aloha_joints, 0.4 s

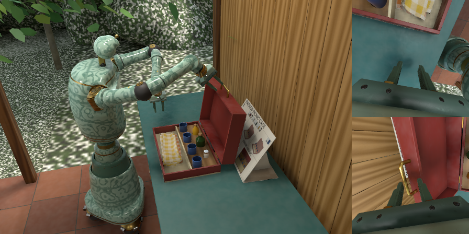R joints 119 32 -93 63 -118 78 -86, 725 -244 412, 68 9 -73, -72 -9 -68, 36. L joints 112 18 -113 116 116 -80 36, 382 45 127, 1 1 -100, -99 -14 -1, 41. Torso joints 306. Base. Camera 465 -1765 1155, 1 86 -52, 100 -5 -6
[1.949, 0.313, -1.974, 2.027, 2.017, -1.405, 0.633, 0.37, 2.078, 0.566, -1.616, 1.103, -2.063, 1.360, -1.501, 0.32, 0.306, 0.000, 0.000, 0.000]

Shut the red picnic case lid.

[1.949, 0.314, -1.974, 2.027, 2.016, -1.404, 0.633, 0.37, 2.077, 0.543, -1.603, 1.066, -2.070, 1.326, -1.500, 0.32, 0.306, 0.000, 0.000, 0.000]
